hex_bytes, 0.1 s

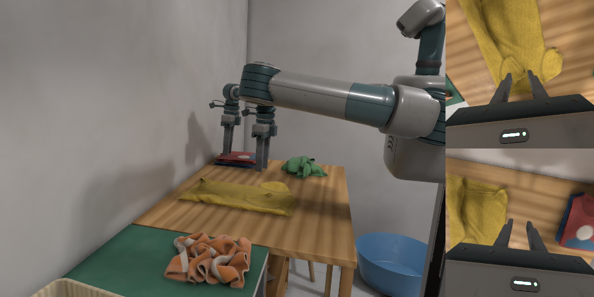R 24 368 1424, -8 100 -3, 27 5 96, 38. L 151 367 1200, -3 100 -2, 46 3 89, 44. Base. Camera 1254, 0 24 97, 100 -1 0

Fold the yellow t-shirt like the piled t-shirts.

8787A183E7FC81681FB3D7F38F38258157FC822A71800800800
